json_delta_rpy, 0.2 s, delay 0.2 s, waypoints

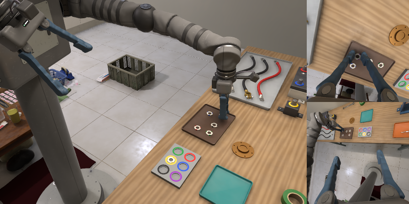R 390 -178 333, 50 35 -79, 5 -92 -38, 124. L 753 154 32, 12 0 -99, -2 -100 0, 21. Camera 754 -587 613, -29 74 -60, 94 35 -1

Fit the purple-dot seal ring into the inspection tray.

{"left": {"position": {"x": -4.3, "y": -17.1, "z": 5.9}, "rotation": {"roll": -0.1, "pitch": -0.7, "yaw": 0.0}, "grip": 0.15}}
